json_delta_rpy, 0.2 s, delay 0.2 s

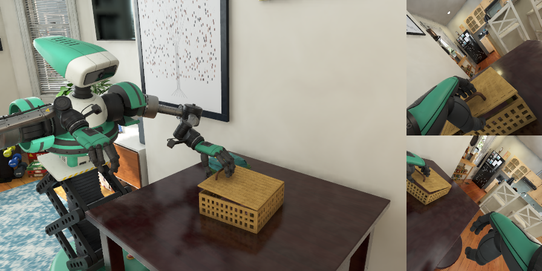R 470 -152 967, 17 2 -98, 97 17 17, 36, tips 15 21 124, 23 72 126, 7 73 125, -10 40 66, -21 39 59. L 615 202 855, 40 4 -91, -91 -9 -41, 60, tips 15 -9 124, 21 -85 125, 4 -84 125, -12 -85 122, -27 -87 109. Camera 1264 -603 1352, -63 71 -32, 75 66 -3

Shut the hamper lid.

{"left": {"position": {"x": -1.5, "y": -0.8, "z": -1.1}, "grip": 0.62}}
